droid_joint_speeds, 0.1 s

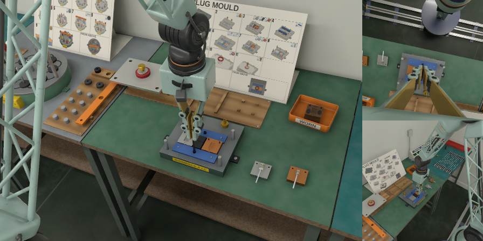R joints 13 23 131 1 27 -18, 559 -118 905, 0 1 -100, -8 100 1, 3. Torso joints 34. Base. Camera -55 -458 1672, 60 36 -72, 44 -90 -9

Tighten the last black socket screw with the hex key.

[0.01, 0.00, 0.00, -0.01, 0.01, 1.56, 1.00, 0.000, 0.000, 0.000, 0.00]
